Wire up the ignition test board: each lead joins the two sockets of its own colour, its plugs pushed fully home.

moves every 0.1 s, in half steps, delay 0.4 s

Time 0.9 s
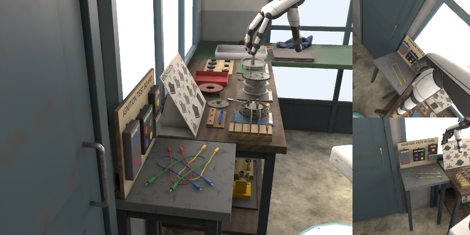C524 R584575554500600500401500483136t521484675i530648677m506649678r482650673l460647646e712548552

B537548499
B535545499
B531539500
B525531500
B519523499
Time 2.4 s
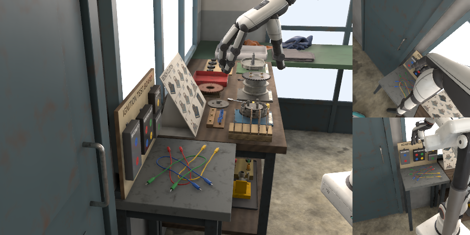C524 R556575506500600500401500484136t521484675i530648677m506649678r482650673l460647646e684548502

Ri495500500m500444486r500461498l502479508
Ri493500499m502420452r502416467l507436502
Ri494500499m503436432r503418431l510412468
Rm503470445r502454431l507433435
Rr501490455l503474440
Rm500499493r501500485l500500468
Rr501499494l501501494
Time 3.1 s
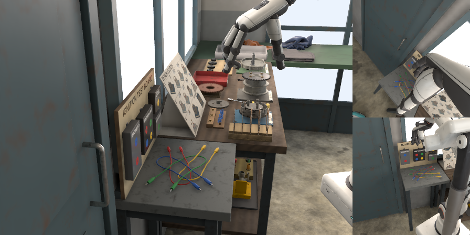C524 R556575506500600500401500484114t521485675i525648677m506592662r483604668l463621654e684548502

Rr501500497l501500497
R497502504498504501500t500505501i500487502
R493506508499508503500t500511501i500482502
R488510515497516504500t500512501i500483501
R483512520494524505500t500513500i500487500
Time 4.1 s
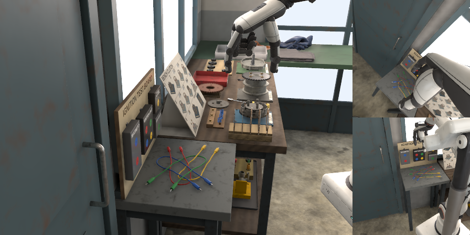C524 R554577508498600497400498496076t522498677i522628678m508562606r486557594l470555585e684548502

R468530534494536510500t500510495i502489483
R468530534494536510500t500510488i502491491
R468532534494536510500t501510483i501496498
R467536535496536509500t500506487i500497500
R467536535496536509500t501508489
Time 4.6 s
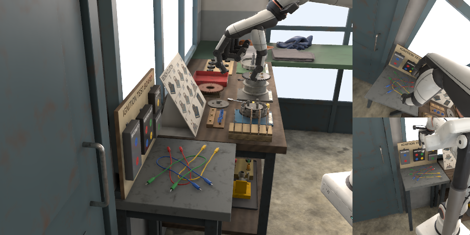C524 R545584516488599493405491529046t522517676i522605666m508562606r486557594l470555585e686548502

R467540535494536510500t501504495
R467540535494536510500
R465544536494536510500t501501499
R464544535496536509500t500502500
R466546534496536509500t500503500
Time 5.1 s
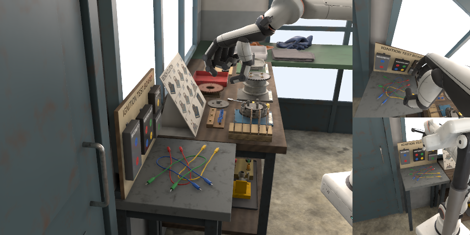C524 R536593526478597492421487560027t522531658i524597657m508562606r486557594l470555585e682547503

R465550536494538510500
R467552535494536510500
R466554534496536509500
R466554534496536509500
R466558534494538510500
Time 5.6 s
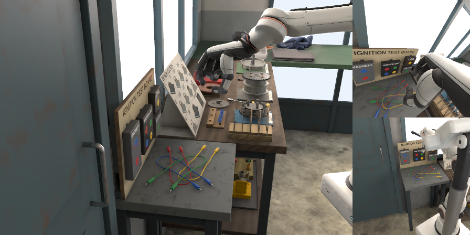C524 R526605535467594494446487583023t524535655i524596657m508562606r486557594l470555585e672546505

R466560534494536510500
R467562531493536508500
R468562530493536508500
R468566530494536510500
R468568530494536510500
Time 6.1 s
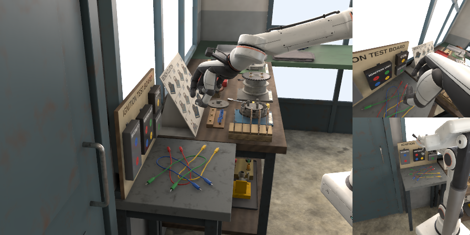C524 R516620545458591501479490597021t524537655i524596657m508562606r486557594l470555585e655546506

R470570529494536510500
R474572527495534507500
R474576527493534508500
R474576525494534510500
R478578523494536510500
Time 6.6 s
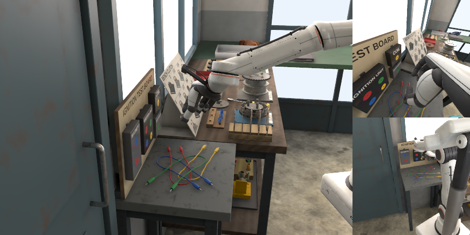C524 R506638554453588509514497599021t524537655i524596657m508562606r486557594l470555585e634551508

R481574516493532508500
R487564514495528507500
R493548508497518506500
R497534504497510504500
R501516502
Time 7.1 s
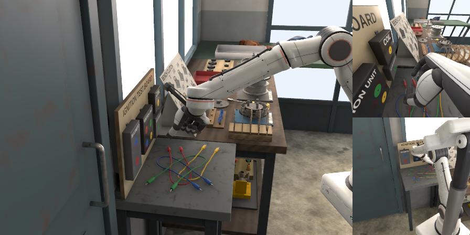C524 R498659562451585520546505589021t524537655i524596657m508562606r486557594l470555585e612563510

hold
R502498499
hold
hold
hold
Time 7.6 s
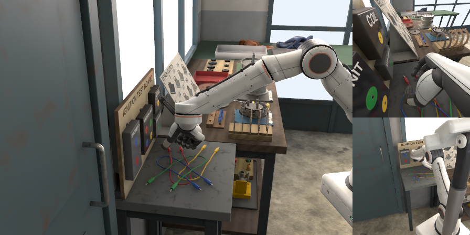C524 R496672564451584526560510580021t524537655i524596657m508562606r486557594l470555585e603571511

hold
R503496501
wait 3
R497504511
R489512522
R486520525
R487524523
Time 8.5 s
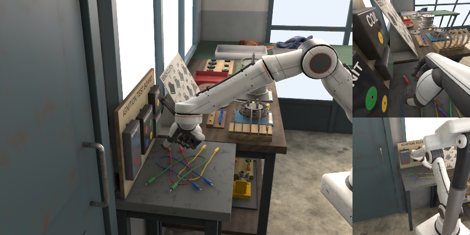C524 R496672564451584525559510580021t524537655i524596657m508562606r486557594l470555585e603571511

R491524518
R497526508
R501522502
R502518499
hold
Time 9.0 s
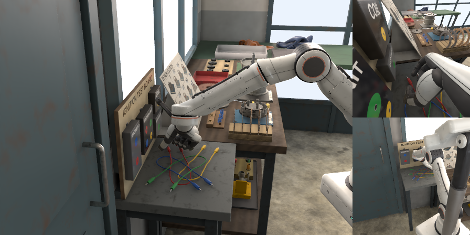C524 R493676569452584525559510580021t524537655i524596657m508562606r486557594l470555585e599575513

R502500499
hold
Rm501500500
hold
hold
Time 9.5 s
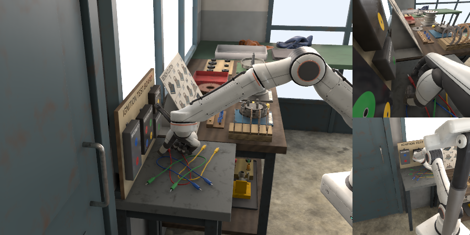C524 R492682570451584525559510580021t524537655i524596657m508562606r486557594l470555585e597577514

R502504499
R502506499
hold
hold
hold
hold
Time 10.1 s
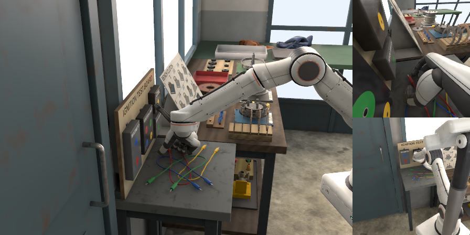C524 R492682571452584525559510580021t524537655i524596657m509562605r486557594l470555585e597577514

Rt501504500i501496500
Rt501505500i501495500
Ri501495500
Ri500495500
Rt500502500i500495500
Ri500495500
Rt500503500i501495500
Rt500503500i501495500
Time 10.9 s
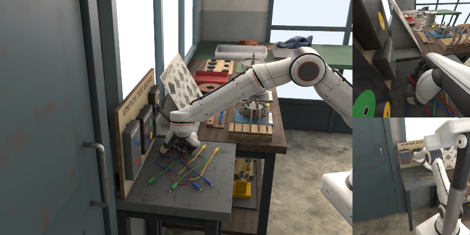C524 R492682571452584525559510580014t524541655i525592657m509562605r486557594l470555585e597577514

Rt500504500i501495500
Rt500504500i501495500
Rt500504500i500495500
Rt500500499i500494499
Rt500501499i500499499
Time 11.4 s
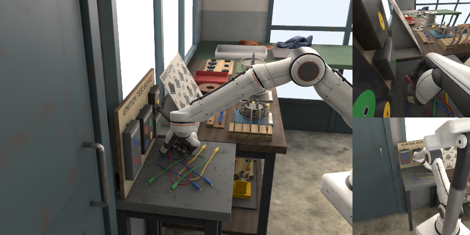C524 R492682571452584525559510580007t525545655i526585657m509562605r486557594l470555585e597577514

Rt500503498i500498498m500500498r500500498l500501498
Rt500504498i500498498m500499495r500500496l501500496
Rt501506498i501495498r500500496l501501496
Rm500500495r500500496l501501496
Rt501506498i501495498m500500495r500500496l501501496
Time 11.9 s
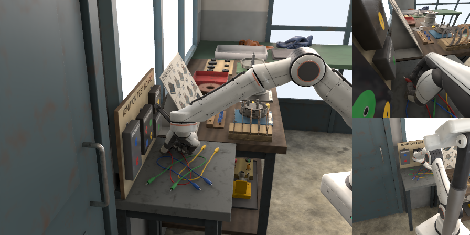C524 R492682571452584525559510580001t525547655i526578657m509562605r486557594l470555585e597577514

Rr500500496
Rm500500496r500501496l500501497
Rt500506498m500500496r499501496l500501497
hold
Rm500500496r499501496l500501497
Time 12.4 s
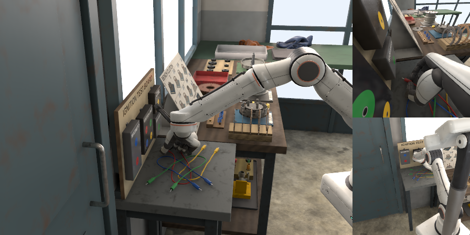C524 R492682571452584525559510580000t525549654i527577656m509562599r486557588l470557579e597578514

hold
R500500500504496498500i501495498m500501497l500501497
R500500500510494493500m500502498r500502498l500501498
R502500499513492491500
R502500499515490490500
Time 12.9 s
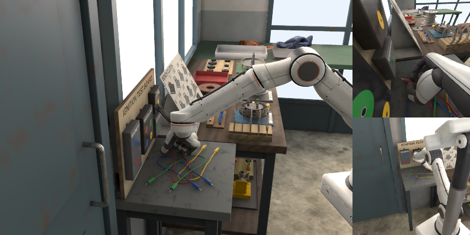C524 R492682570452584525559510580000t525550654i527577656m509562593r486558583l469558575e597577514

R503494501512494494500
R503488501505498497500
R502476499i500496498m500501499r500501500
R503464496t500503499i500498499m500501500l501500501
R503450489498498501500t500502499m500499502r500500502l501499502
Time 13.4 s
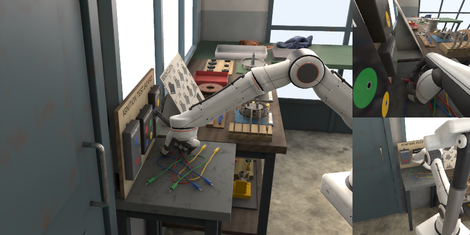C524 R492682571455584529554499584000t525550655i527577656m509564590r486560579l469559572e596579512

R507436483496494500500m500499504r500499503l501499503
R509426470493490499500m500499504r500499503l501499503
R511426460489486497500l501499502
R512428449486484498500t501503499i501497499
R513434443486484498500t501504498m500500499r499501499l500500499
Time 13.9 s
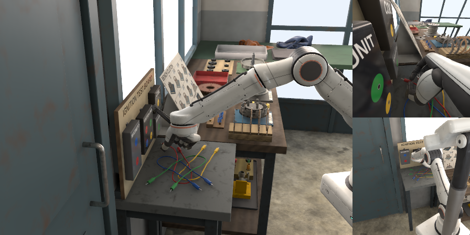C524 R493675570456584530553497585000t524550655i526577656m509564590r486561580l469559573e598576512

R512440437485482497500i500497499
R510448432480480497500i500496498m500500498r500501498
R504454430478476498500m500501498r500501498l501501498
R495460430478476498500t501505498i501495497m500501498r500501498
R482468439480478497500m500501498r500501498l500501498
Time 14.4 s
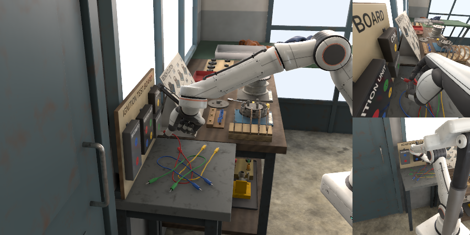C524 R495656557454587516541506591000t525550655i527577657m509563593r486560583l469558576e612563509

R467478458483480498500
R466488482488486499500
R473494496
R482498500
Rt500504498i500496498
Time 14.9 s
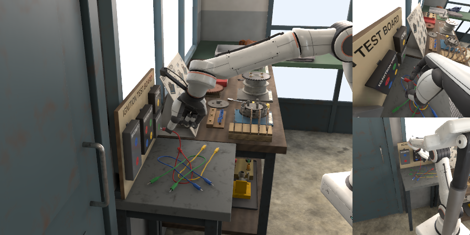C524 R494644537455589491523521595000t525550654i526577657m509564590r486561580l469559573e620557507

Rt500502499i500498499m500499501r500499501l501499501
Rm500499503r500499502l501499503
Rm500499504r500499503
Rr500499503l501499503
hold
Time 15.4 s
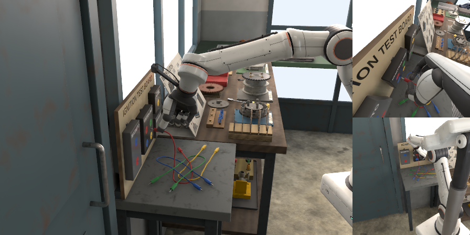C524 R488643534457589484517526595000t525550655i526577657m509564589r486561580l469559572e616560507

R499502503500498500500
R492506506m500500502
R488506506500498500500
R488502504
R492498502
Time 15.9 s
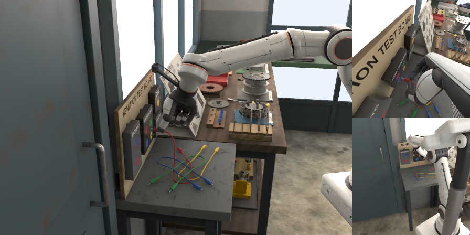C524 R488643534456588484517526595000t525550654i526577657m509563593r486559584l469558576e616560507

R495498503
R496496502
R498498501
R498496501
R500494500
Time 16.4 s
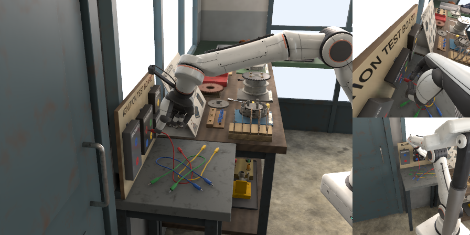C524 R485644535457589483516526595000t525550654i526577657m509563595r486559584l469557576e614562508

R502492499
hold
hold
hold
R503496501499500498500
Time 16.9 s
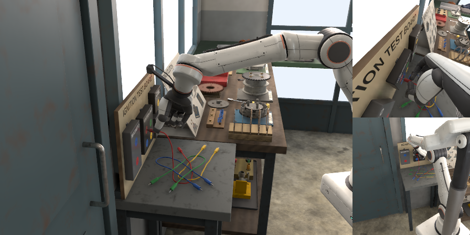C524 R484644536457589483516526595000t524550654i526577657m509563595r486559584l469557576e613562508

R503496501498500496500t501504498i501495497r499500501
Rt501507497i502492496m500500499r499500499
R500500500t501508496i502491495m500501497r500501497l500501498
R497498499t501510496i502490495m500501496l500501497
R494498501t501511496m500501496r500501497
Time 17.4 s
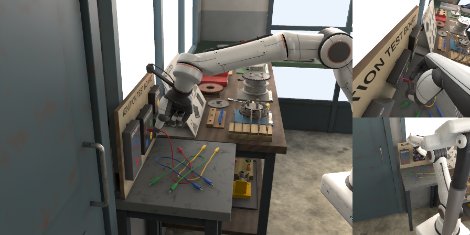C524 R484643536457589483516526595000t525550654i526577657m509563595r486559584l469557576e613562508

R491498500t501513494i502488493r499501498l500501498
R492498502t502515493i502486492
R494496501t504516492i503484491m500500499r500501499
Rt504518491i504483490
Rt504520490i504481488
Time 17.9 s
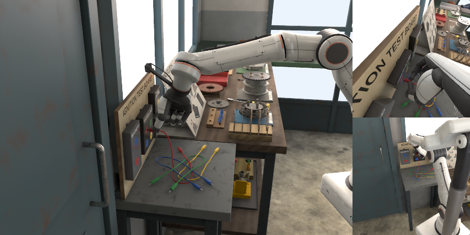C524 R483643536458589482516526595000t524550655i527577657m509564591r486560581l469558574e612563508

hold
Rt503516492i503485491
R497496499t501505497i501495497
Rt499499500i499500500
Rt500498500i498501500
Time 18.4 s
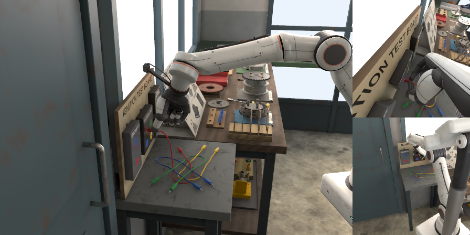C524 R482643536458589482516526595000t523551655i526577657m509564589r486561580l468559572e610564509

R504498498t501497500i499502500
R510502497502508504500t501497500i499503500
R513506495505520509500t500496500i498505500m500500502r500499501l500499501
R514508493504524512500t501499500i499506500m500499507r500500504l500500504
R511506492503522510500t501501500m500497510r500497508l501497507
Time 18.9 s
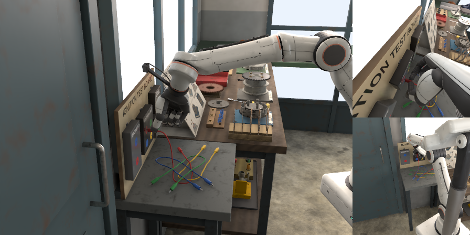C524 R481643536458589482516526595000t523550655i527577657m509564589r486561580l468559572e610564509

R508502494503514505500m500497508r500498505l501499504
R504502498m500498506r500495506l501498507
R501500502500500500500t500501500m500499504r500497505l501499506
Rm500500503l501498504
Rt500503500i500496500m499502504r500501504l501499503
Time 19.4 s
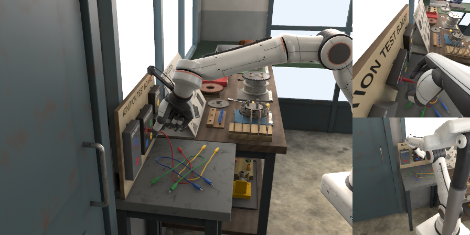C524 R483644535450586492529526592005t524547655i525584657m509562596r486560584l468558576e612563506

Rt500505500i500494500
hold
Rt500504500i501494499
Rt500499500i501494499
Rt500499499i500498499
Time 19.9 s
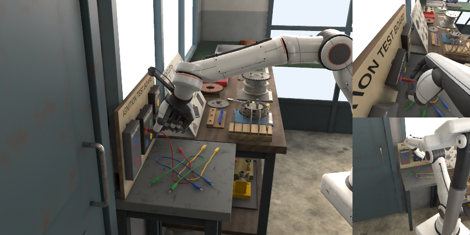C524 R484645535449586493531525592002t524549655i525584657m509560603r486556592l470555584e612563506

Rt501505496i501494496m500500499r500501498l500501498
Rt502513493i502489493m500500496r500500496l501500496
Rt503518491i504484490m500500495r500500496l501501496
Ri503484491m500500495r500500496l501501496
Rt503520490i504483490m500500496r500500496l501501496
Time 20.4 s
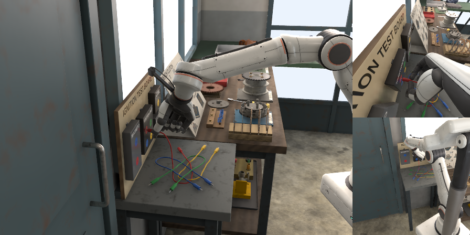C524 R484645535449586493531525592000t524552655i526578658m509562605r486557594l470555585e612563506

R501496502m500500496r500500496
R497494499i502482490m500500496r500501496l500501497
R494496501t504520489m500500496r500501496l500501497
R489494501m500500496r499501496l500501497
R486494503m500500496r499501496l500501497
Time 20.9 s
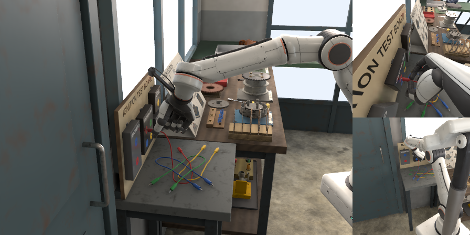C524 R484645535449586493531525592000t524554654i528576656m509562598r486557588l470557579e612563506

R483494502
R485496501m500501497r500502498l500501498
R484496499
R484496499
R484494499i504481489m500501499r499502499
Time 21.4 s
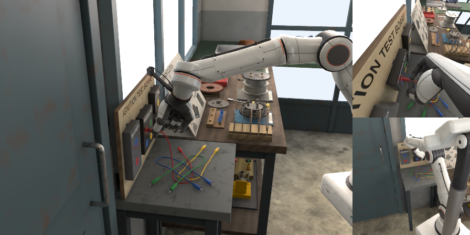C524 R483645535449586493531525592000t523554655i526576656m509562592r486558582l469558575e611564506

hold
hold
R496496500t504516492i503485492r500501499l500500499
R504498500t504511495i502488495
R506498499t503509496i501491497
